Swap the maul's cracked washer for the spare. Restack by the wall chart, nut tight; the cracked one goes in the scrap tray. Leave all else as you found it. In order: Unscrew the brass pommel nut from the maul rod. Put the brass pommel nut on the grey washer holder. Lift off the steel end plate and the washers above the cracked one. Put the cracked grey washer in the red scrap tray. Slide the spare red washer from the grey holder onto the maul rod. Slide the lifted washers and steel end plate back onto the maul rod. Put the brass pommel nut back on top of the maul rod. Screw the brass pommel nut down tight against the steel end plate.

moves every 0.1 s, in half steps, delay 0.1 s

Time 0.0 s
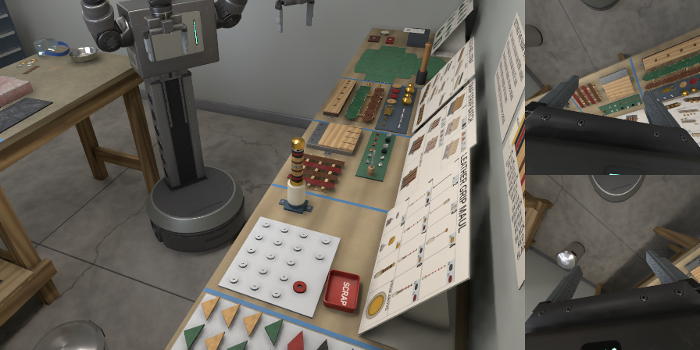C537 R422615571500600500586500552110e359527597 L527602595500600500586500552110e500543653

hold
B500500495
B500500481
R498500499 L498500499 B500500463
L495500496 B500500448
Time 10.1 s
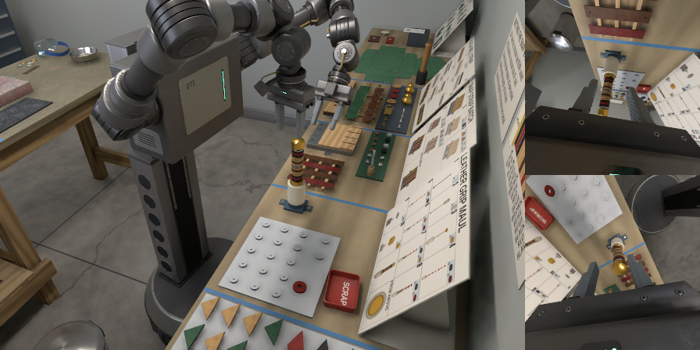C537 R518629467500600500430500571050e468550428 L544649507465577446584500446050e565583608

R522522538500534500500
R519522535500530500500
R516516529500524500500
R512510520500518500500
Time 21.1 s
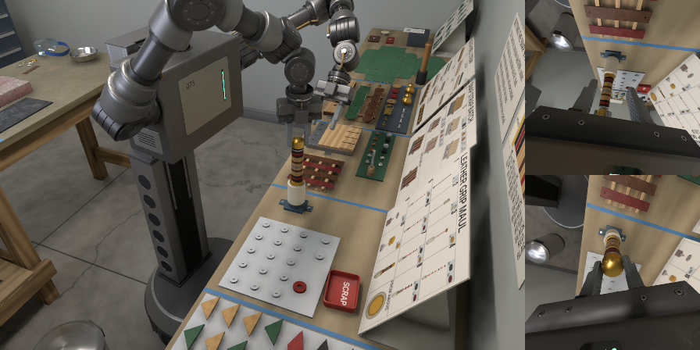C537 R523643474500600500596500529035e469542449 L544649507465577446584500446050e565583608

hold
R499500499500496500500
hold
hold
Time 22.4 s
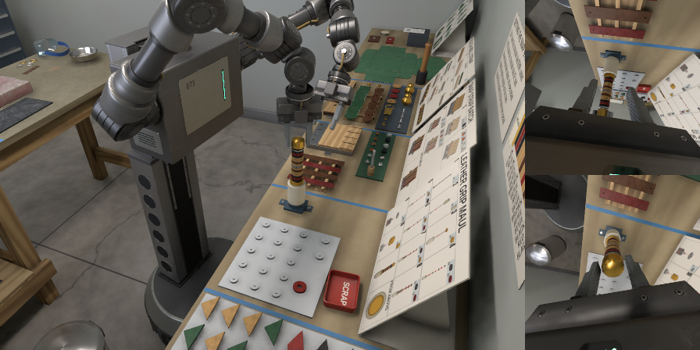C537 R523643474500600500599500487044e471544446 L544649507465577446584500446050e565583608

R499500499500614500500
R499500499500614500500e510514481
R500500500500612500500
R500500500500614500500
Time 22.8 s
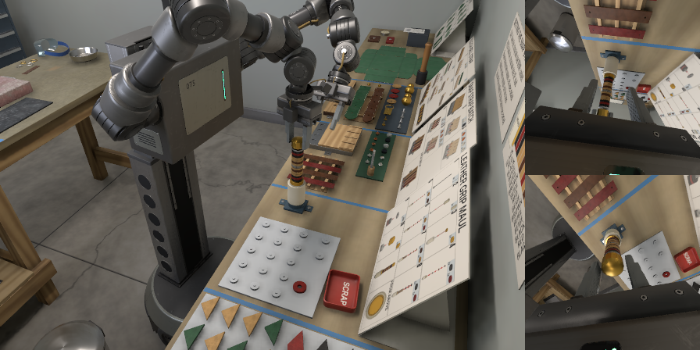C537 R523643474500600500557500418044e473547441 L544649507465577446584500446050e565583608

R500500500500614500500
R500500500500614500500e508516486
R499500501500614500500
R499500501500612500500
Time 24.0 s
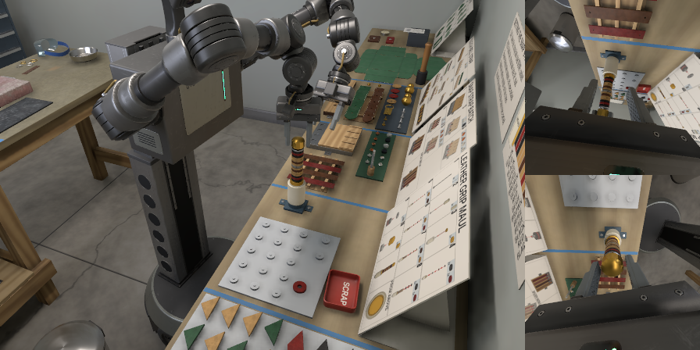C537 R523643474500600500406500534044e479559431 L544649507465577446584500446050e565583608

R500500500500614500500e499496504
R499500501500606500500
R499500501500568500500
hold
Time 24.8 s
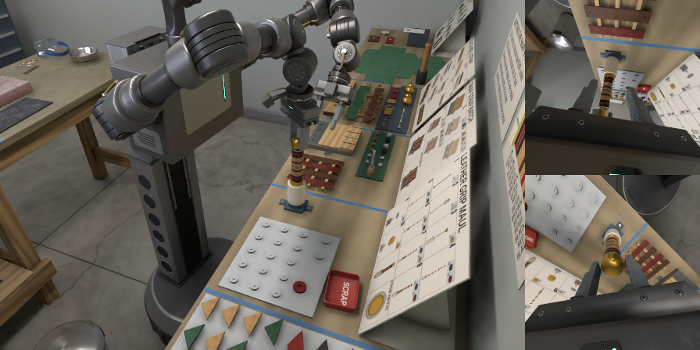C537 R523643474500600500451500587035e480560431 L544649507465577446584500446050e565583608

R500500500500500500490
R500500500500492500490
R500500500500454500490e493488507
R500500500500412500500
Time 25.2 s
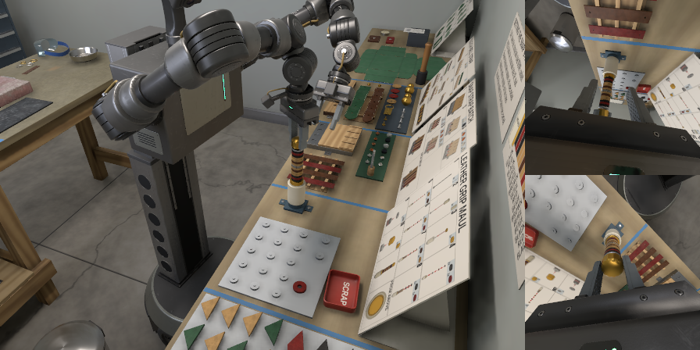C537 R523643474500600500440500580034e479559431 L544649507465577446584500446050e565583608

R500500500500390500500
R500500500500386500500e490480513
R500500500500388500500
R499500501500386500500
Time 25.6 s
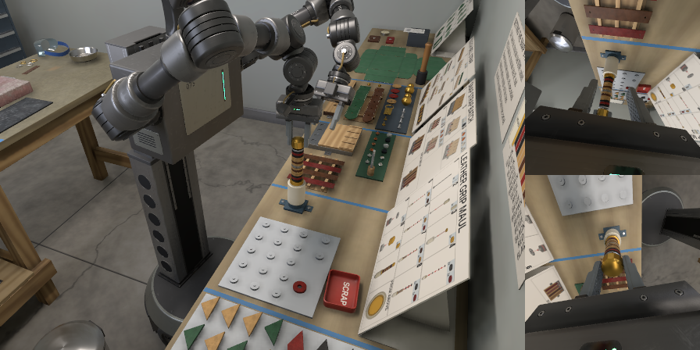C537 R523643474500600500401500510034e477555434 L544649507465577446584500446050e565583608

R499500501500386500500e489480514
R500500500500386500500
R499500499500386500500
R499500499500386500500e489480517
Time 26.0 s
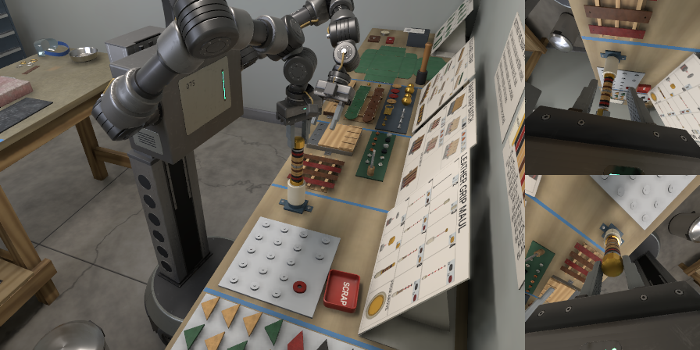C537 R523643474500600500426500433034e475551437 L544649507465577446584500446050e565583608

R500500500500386500500
R500500500500386500500
R500500500500386500500
R500500500500386500500e488482521
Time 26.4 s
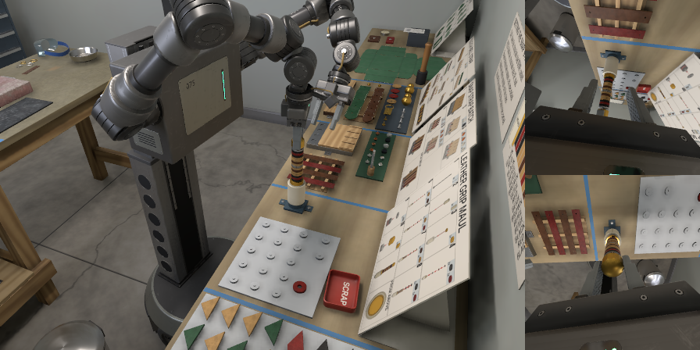C537 R523643474500600500500500400034e473548441 L544649507465577446584500446050e565583608

R500500500500386500500
R500500500500386500500
R500500500500386500500e488482521
R499500499500386500500
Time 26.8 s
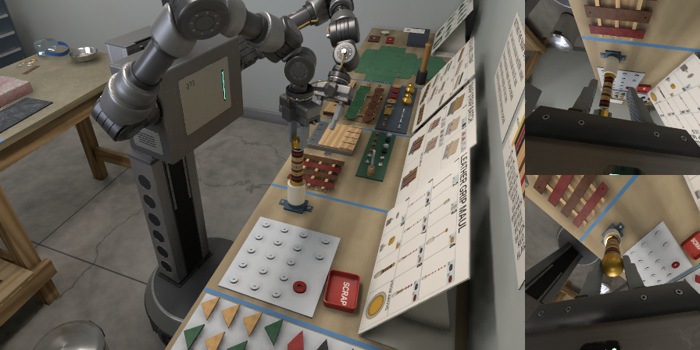C537 R523643474500600500575500433034e471544446 L544649507465577446584500446050e565583608

R500500500500386500500
R500500500500386500500
R500500500500386500500e496494507
R500500500501394501500
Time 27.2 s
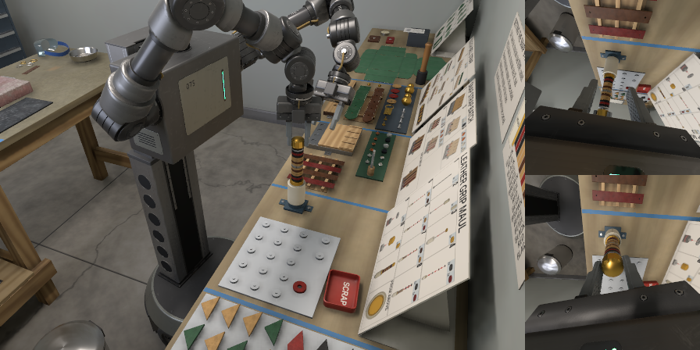C537 R523643474500600499599500511034e469542449 L544649507465577446584500446050e565583608

R500500500501432501500
hold
R499500501500496500500
hold
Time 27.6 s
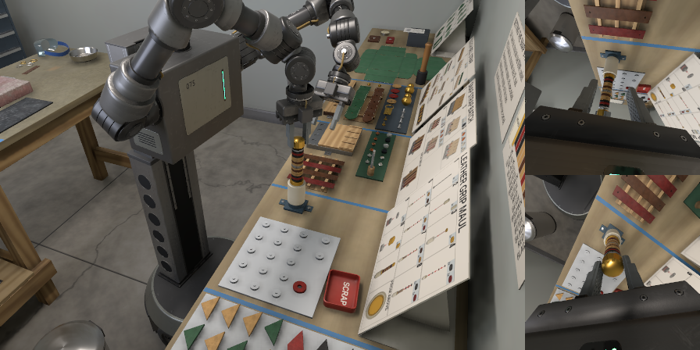C537 R523643474500600500592500540034e469541450 L544649507465577446584500446050e565583608

R499500499500500500510
R499500499500500500509
hold
hold
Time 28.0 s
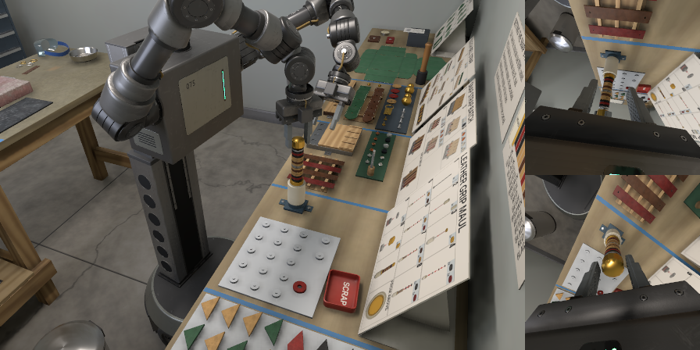C537 R523643474500600499592500540044e469541450 L544649507465577446584500446050e565583608

R500500500500508500500
R500500500500548500500
R500500500500588500500
R500500500500608500500
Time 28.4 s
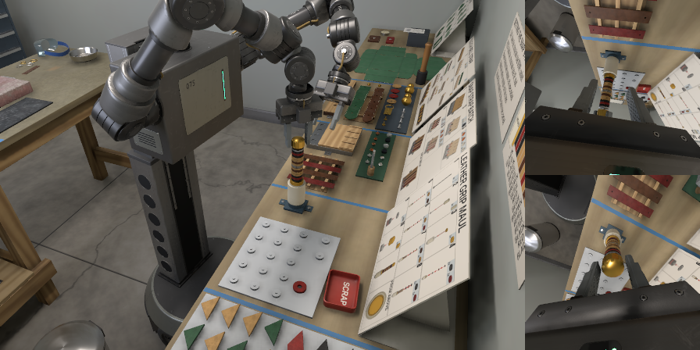C537 R523643474500600499600500508043e470542448 L544649507465577446584500446050e565583608

R500500500501614499500e508514477
R500500500500614500500
R500498500500614500500
R500500500500614500500
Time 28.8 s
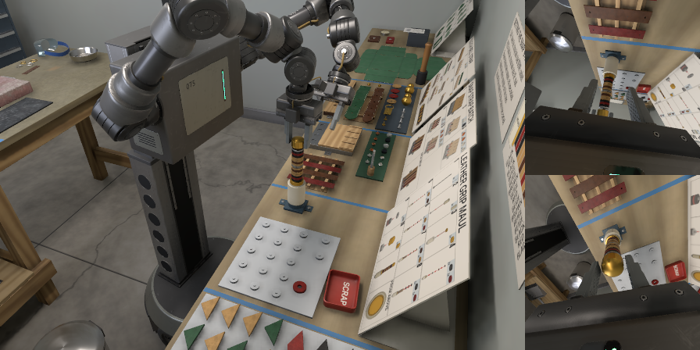C537 R523643474500600500572500431043e472546443 L544649507465577446584500446050e565583608

R500500500500612500500e510514481
R500500500500612500500
R500500500500614500500
R497500500500612500500
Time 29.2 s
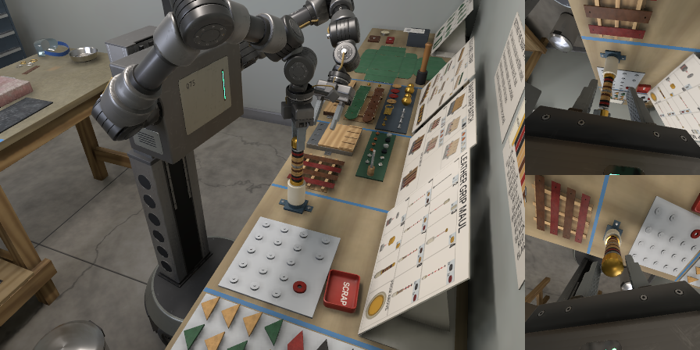C537 R523643474500600500497500400043e474549438 L544649507465577446584500446050e565583608

R497500500500614500500e508516489
R500500500500614500500
R500500500500614500500
R500500500500614500500
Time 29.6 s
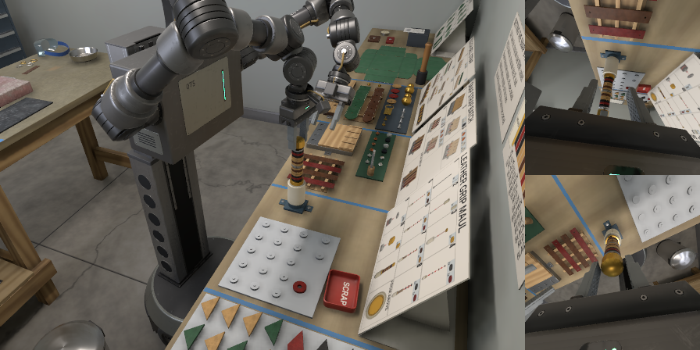C537 R523643474500600500424501435043e476553435 L544649507465577446584500446050e565583608

R500500500499612501500e511516491
R500500500499614501500
R499500501500614500500
R499500501500612500500e508516489
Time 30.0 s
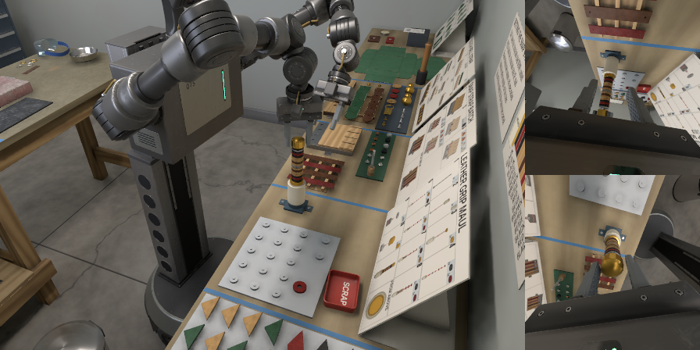C537 R523643474500600500401500513043e479557432 L544649507465577446584500446050e565583608

R500500500500614500500
R500500500500614500500e500500500
R500500500500606500500
R500500500500566500500e500500500
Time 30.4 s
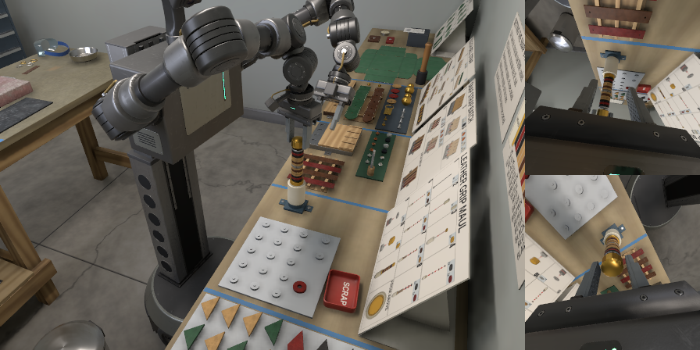C537 R523643474500600500442500581043e479559431 L544649507465577446584500446050e565583608

hold
R499500499500504500500
R499500499500500500460
R500500500500500500460
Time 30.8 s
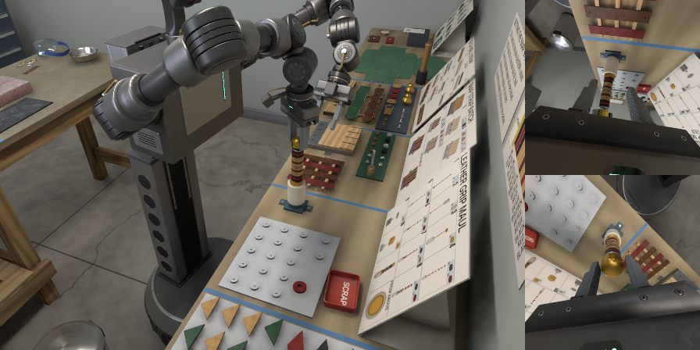C537 R523643474500600500451500587041e479559431 L544649507465577446584500446050e565583608

R499500501500500500460
hold
R500500500500492500500
R500500500500452500500
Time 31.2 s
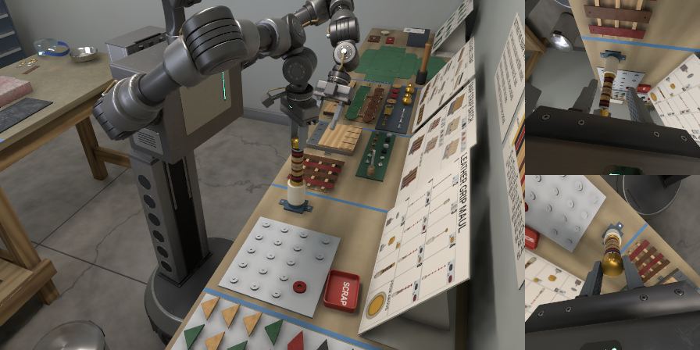C537 R523643474500600500450500586034e479559432 L544649507465577446584500446050e565583608

R500500500500410500500
R500500500500390500500e489480512
R500500500500388500500
R499500501500386500500
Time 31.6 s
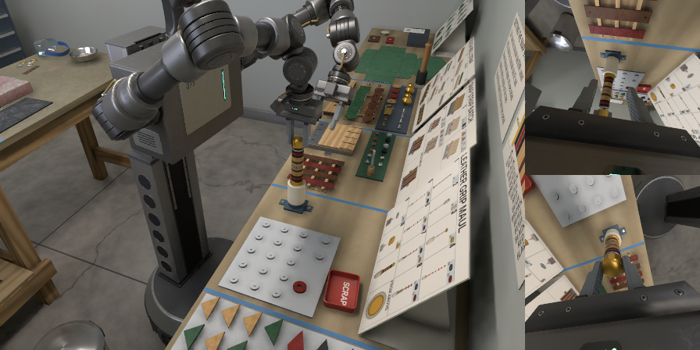C537 R523643474500600500405500531034e477555434 L544649507465577446584500446050e565583608

R500500500500386500500e489480514
R500500500500386500500
R499500499500388500500
R499500499500386500500e489480517
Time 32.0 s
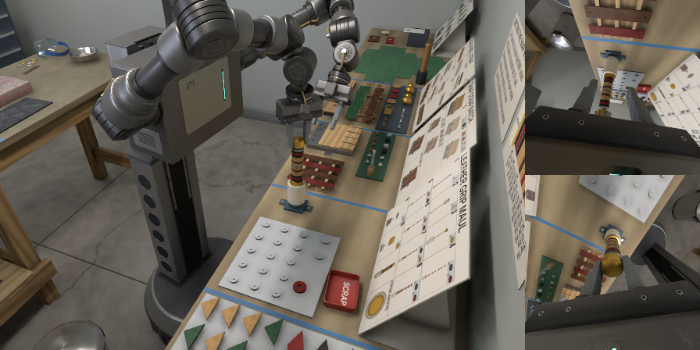C537 R523643474500600500414500450034e475552436 L544649507465577446584500446050e565583608

R500500500500386500500
R500500500500386500500
R499500501500388500500
R500500500500386500500e488482521
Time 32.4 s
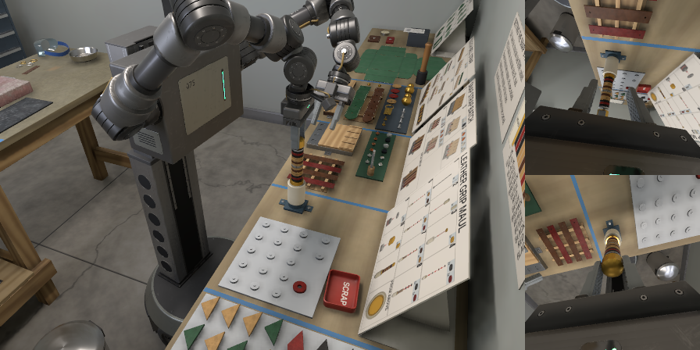C537 R523643474500600500480500402034e473548440 L544649507465577446584500446050e565583608

R500500500500386500500
R499500499500386500500
R500500500500386500500
R500500500500388500500e489482526
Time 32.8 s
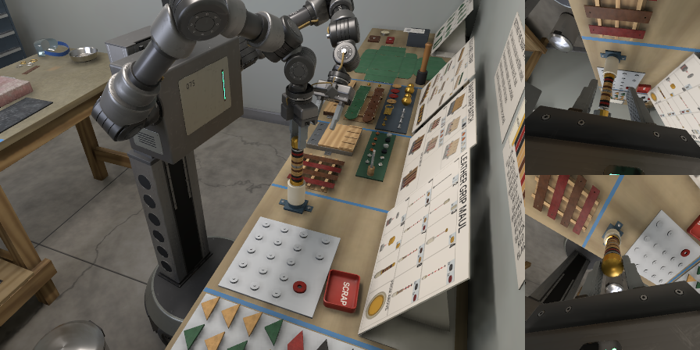C537 R523643474500600500559500419034e471544444 L544649507465577446584500446050e565583608

R500500500500386500500
R500500500500386500500
R500500500500386500500e494494509
R499500499500388500500
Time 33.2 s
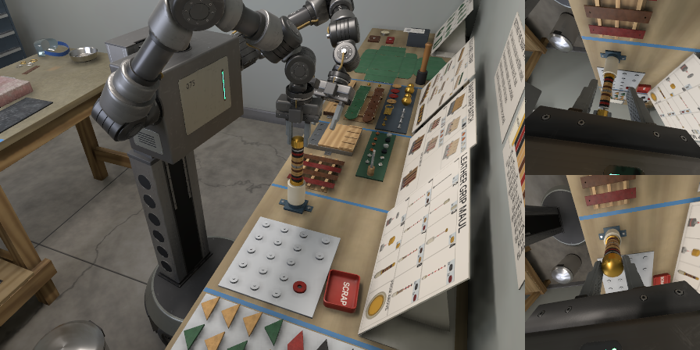C537 R523643474500600500599500490034e469542449 L544649507465577446584500446050e565583608

R499500499500394500500e500500497
R500500500500432500500
R500500500500474500500
hold
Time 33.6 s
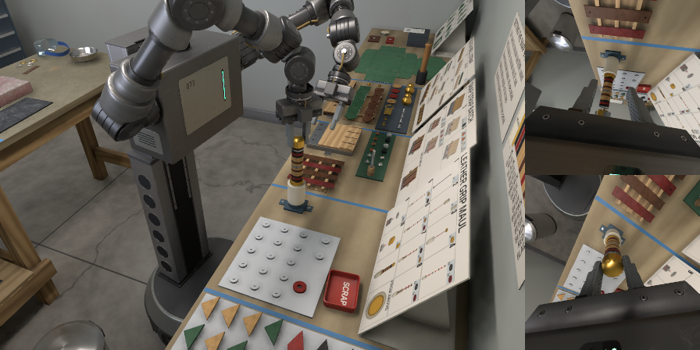C537 R523643474500600500592500540034e469542449 L544649507465577446584500446050e565583608

hold
R500500500500500500510
R500500500500500500509
hold
hold
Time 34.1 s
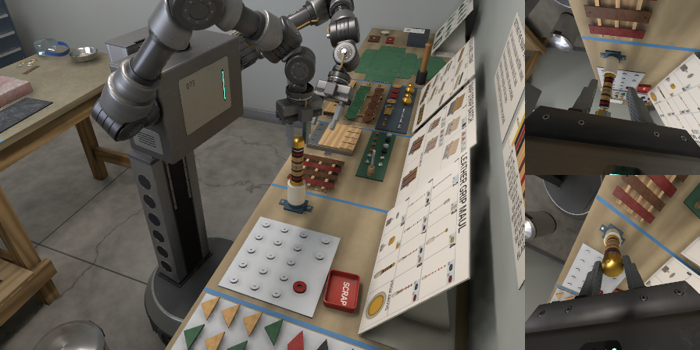C537 R523643474500600500592500540043e469542449 L544649507465577446584500446050e565583608

R500500500500508500500
R500500500500548500500
R500498500500588500500
R499498499500610500500
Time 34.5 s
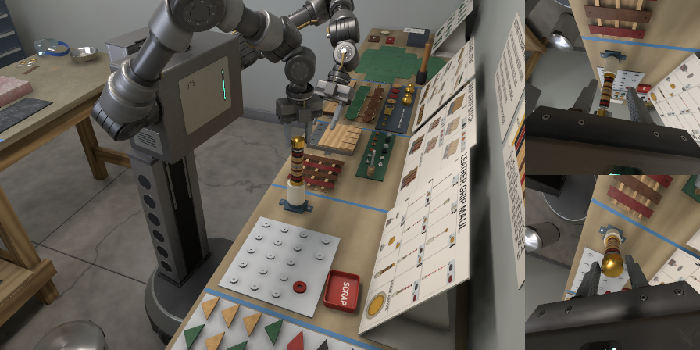C537 R523643475500600500600500507043e470543447 L544649507465577446584500446050e565583608

R499500499500612500500
R500500500500614500500
R500500500500614500500
R500500500500614500500
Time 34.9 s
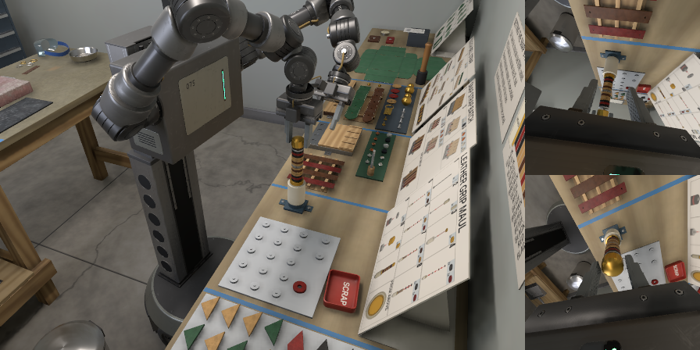C537 R523643474500600500572500431043e473547441 L544649507465577446584500446050e565583608

R500500500500612500500e508514486
R500502500500612500500
R499500501499612499500
R499500501500612500500
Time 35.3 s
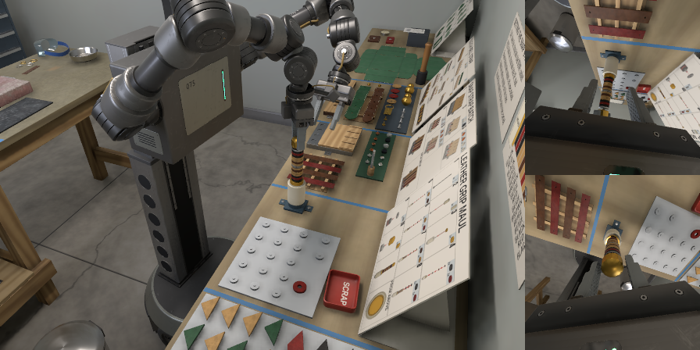C537 R523643474500600500498500400043e475551437 L544649507465577446584500446050e565583608

R499500499500614500500
R499500499500614500500e510516490
R500500500500612500500
R500500500500614500500
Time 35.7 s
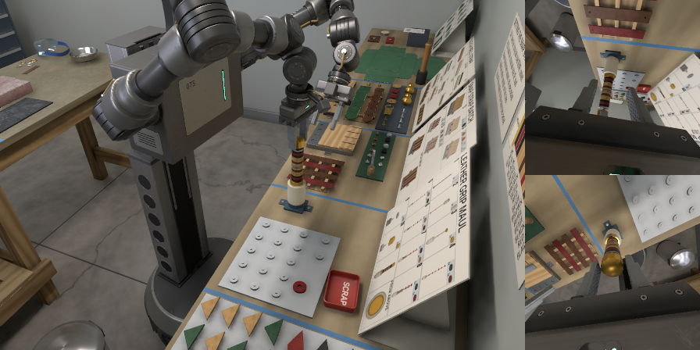C537 R523643474500600500424500435043e477554434 L544649507465577446584500446050e565583608

R500500500500614500500
R500500500499614501500e510516493
R500500500500614503500
R499500501500614500500e503504497
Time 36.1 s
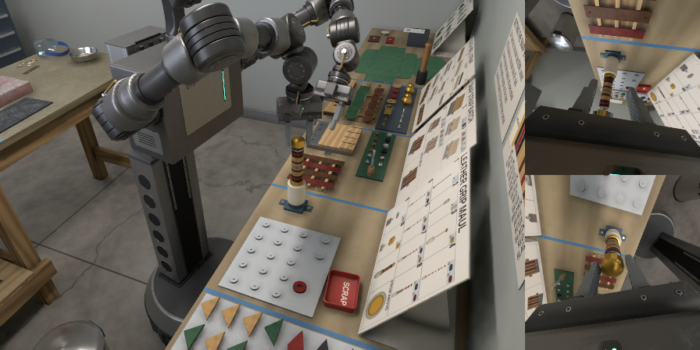C537 R523643474500600500401500514043e479559432 L544649507465577446584500446050e565583608

R500500500500612500500e497496500
R499500499500612500500
R497500500500604500500e499498501
R500500500500566500500
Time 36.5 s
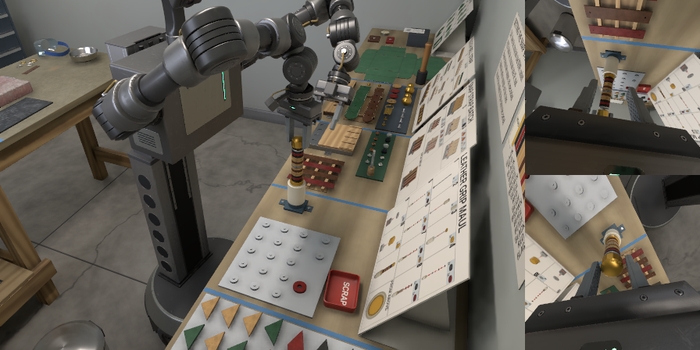C537 R523643474500600500442500581043e479559431 L544649507465577446584500446050e565583608

R500500500500526500500e496492504
hold
R500500500500498500460
R500500500500498500460
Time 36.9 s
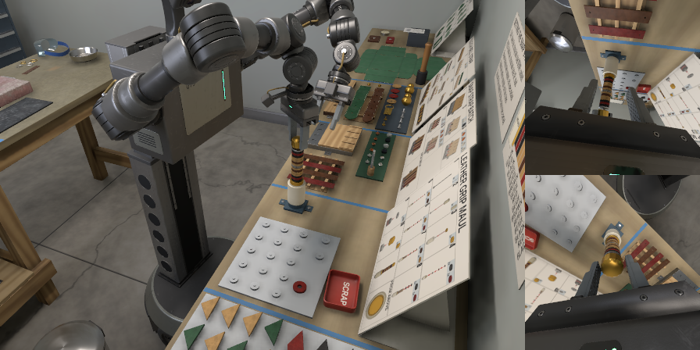C537 R523643474500600500451500587043e479558432 L544649507465577446584500446050e565583608

R500500500500500500460
R497500500500500500490
R497500500500492500490
R500500500500454500490
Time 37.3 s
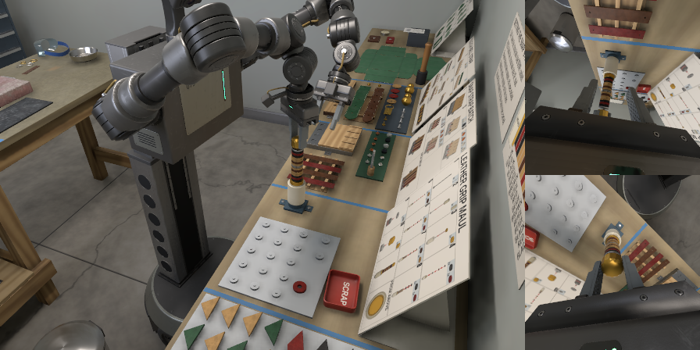C537 R523643474500600500449500586034e478557432 L544649507465577446584500446050e565583608

R500500500500412500500
R500498500500390500500e489480514
R500498500500386500500
R500498500500386500500
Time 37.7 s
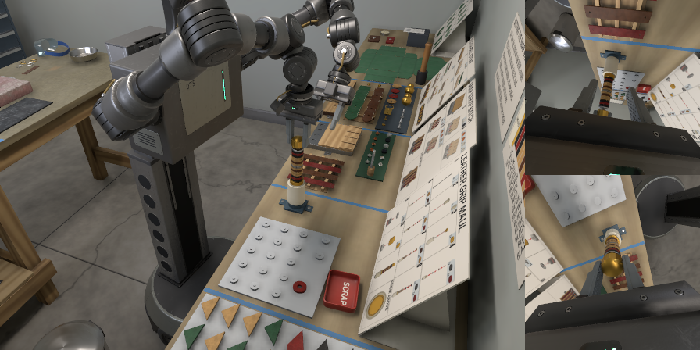C537 R523643474500600500405500531034e477554434 L544649507465577446584500446050e565583608

R499498501500386500500e488478516
R499498499500388500500
R499498499500388500500
R500498500500386500500e489480517
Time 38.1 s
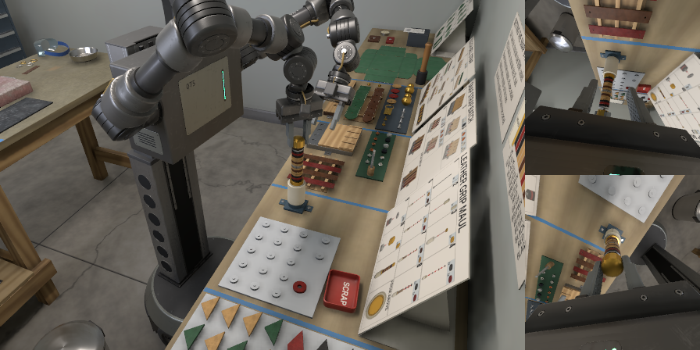C537 R523643474500600500413500450034e475550437 L544649507465577446584500446050e565583608

R500498500500386500500
R500498500500386500500
R500498500500386500500e488482521
R500498500500386500500
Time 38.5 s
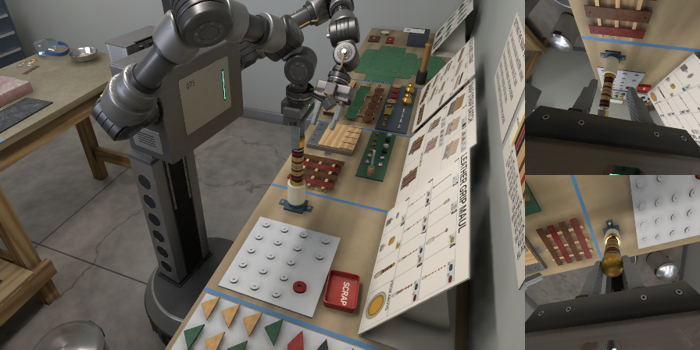C537 R523643474500600500479500402034e472547442 L544649507465577446584500446050e565583608

R497498500500386500500
R499498501500386500500
R500498500500386500500e488482524
R500498500500388500500
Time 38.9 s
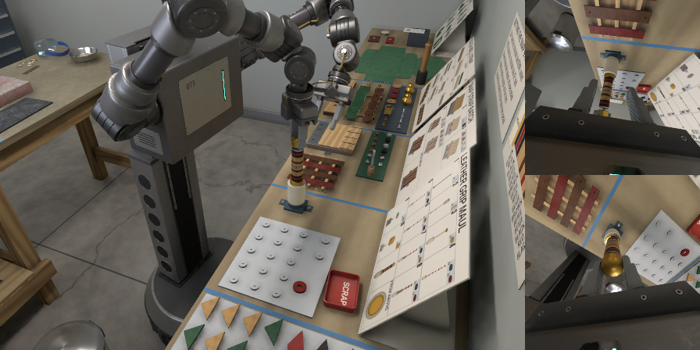C537 R523643474500600500559500419034e470543446 L544649507465577446584500446050e565583608

R500498500500388500500
R500498500500386500500e496494510
R500498500500386500500
R499498499501388501500e500500497
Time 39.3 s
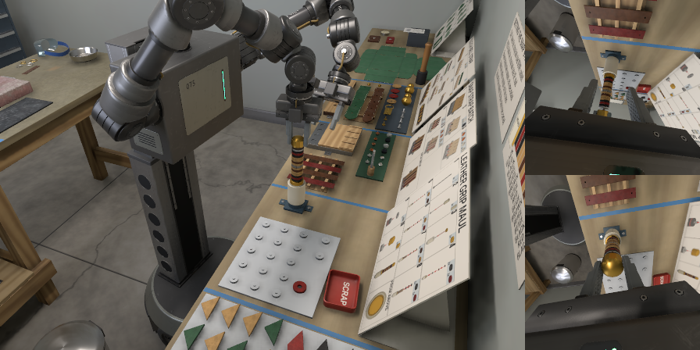C537 R523643474500600499599500490034e469541450 L544649507465577446584500446050e565583608

R499498499500394500500
R499498501500434500500
R499500501500476500500
hold
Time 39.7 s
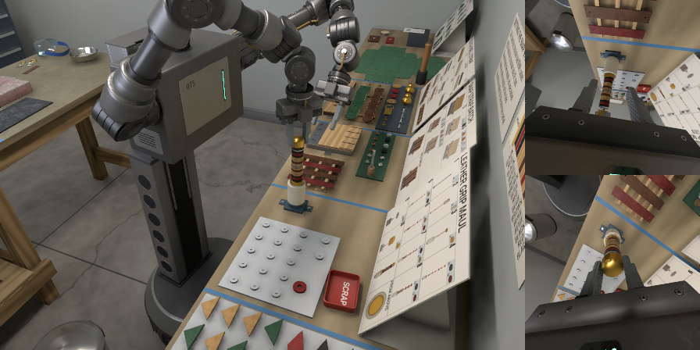C537 R523642474500600500592500539034e469541450 L544649507465577446584500446050e565583608

hold
R500500500501500501510
hold
hold
hold
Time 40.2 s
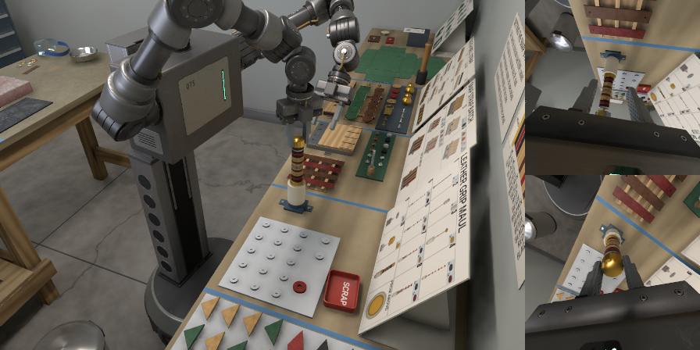C537 R523643474500600500592500539044e469541450 L544649507465577446584500446050e565583608

R499498499500508500500
R499498499500546500500
R500500500500588500500
R500500500500610500500
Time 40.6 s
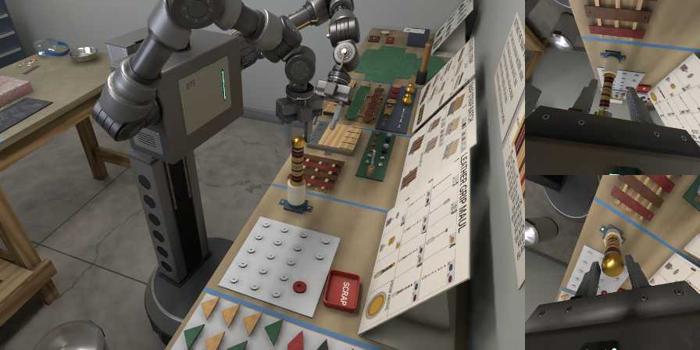C537 R523642474500600500598500517044e470542447 L544649507465577446584500446050e565583608

R500500500500612500500
R500500500500614500500
R500500500499612499500e508512483
R500500500499612499500
